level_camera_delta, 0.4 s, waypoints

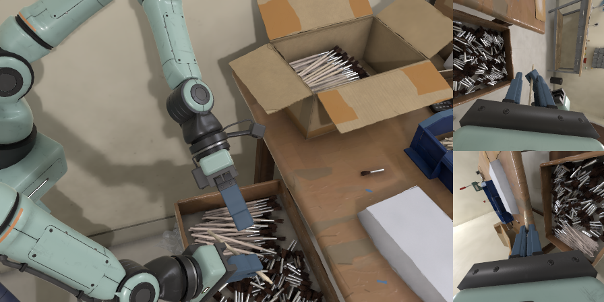R 43 686 385, 77 48 42, -48 87 -11, 5. L 31 650 450, 41 58 -70, -5 -75 -65, 28. Camera 1518, 0 73 69, 100 0 0

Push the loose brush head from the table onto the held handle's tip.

R497493501486488486495 L570519560528481486500
